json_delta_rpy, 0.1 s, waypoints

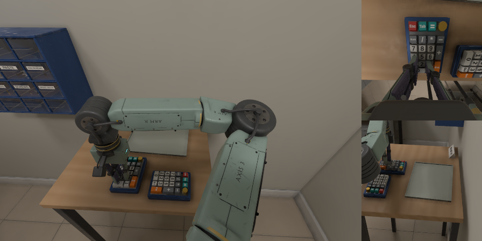R 548 159 52, 0 0 -100, -14 -99 0, 18. Base. Camera 241 -8 511, 78 -7 -62, -10 -100 0

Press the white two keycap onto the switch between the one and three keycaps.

{"arm": {"position": {"x": 0.0, "y": -0.5, "z": -0.1}, "rotation": {"roll": -0.1, "pitch": 0.0, "yaw": -0.5}, "grip": 0.17}, "base": {"forward": -0.1, "left": 0.1, "turn_left": 0.0}}
